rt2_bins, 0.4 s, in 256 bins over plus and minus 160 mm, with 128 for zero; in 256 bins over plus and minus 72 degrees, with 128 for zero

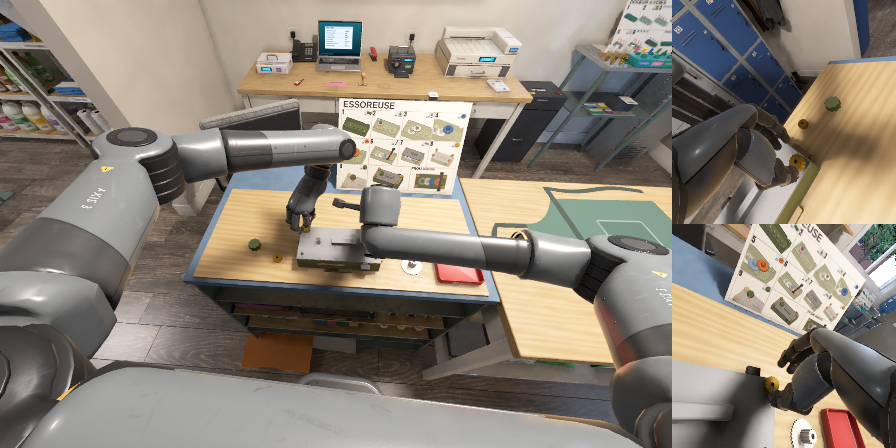R 534 -65 109, 0 0 -100, 94 -35 0, 36, tips 16 21 123, 26 73 124, 6 73 124, -13 41 67. L 524 140 114, 0 0 -100, 92 -40 0, 35, tips 16 -21 124, 26 -73 125, 6 -72 125, -13 -40 67. Base. Head 6 53. Camera 124 7 643, 60 6 -80, 10 -99 0

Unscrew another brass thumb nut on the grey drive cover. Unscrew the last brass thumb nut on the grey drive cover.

0 128 128 109 128 128 128 161 128 128 128 128 128 128 128 128 128 128 128 128 128 127 105 127 128 128 160 128 128 128 128 128 128 128 128 128 128 128 128 128 128 128 128 128
